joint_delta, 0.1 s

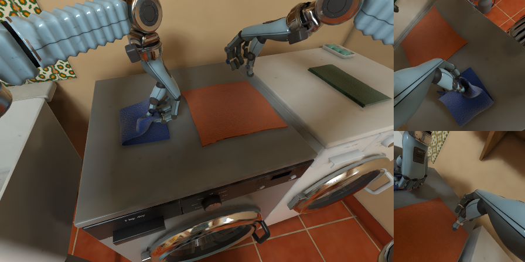R joints 47 91 -21 107 90 -54 10, 584 -291 143, 0 0 -100, 92 39 0, 37, tips 16 62 127, 25 116 127, 7 116 127, -11 117 122, -28 119 106. L joints 103 29 -73 68 96 -90 -32, 561 -18 56, 2 71 -71, 3 71 71, 5, tips 17 -81 125, 24 -102 126, 6 -104 127, -11 -99 122, -28 -102 107. Torso joints 285. Camera 160 -24 391, 66 -20 -72, -29 -96 0

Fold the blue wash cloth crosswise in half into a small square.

R500500500500500500500501t500500500i500499500m500500500r500500500l499500500 L500501500502500500502495t500496498i500502500m501502500r500500500l500500500
